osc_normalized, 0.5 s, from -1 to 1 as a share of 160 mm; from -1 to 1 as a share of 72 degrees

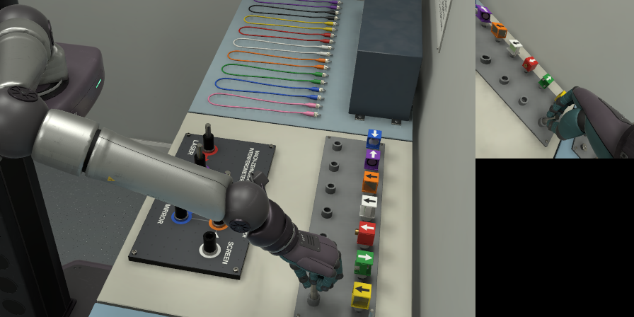R 663 -224 66, 5 2 -100, 97 26 5, 4, tips 15 36 124, 24 52 125, 6 56 125, -10 40 60, -21 39 54. Base. Camera 679 -925 915, -16 75 -64, 98 22 0

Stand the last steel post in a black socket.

[-0.390, 0.145, 0.217, -0.002, 0.006, 0.133, 1.00, -0.002, 0.020, -0.011, -0.006, -0.002, -0.004, 0.001, -0.007, -0.006, 0.001, 0.006, -0.010, -0.002, 0.005, -0.007, 0.000, 0.000, 0.000]
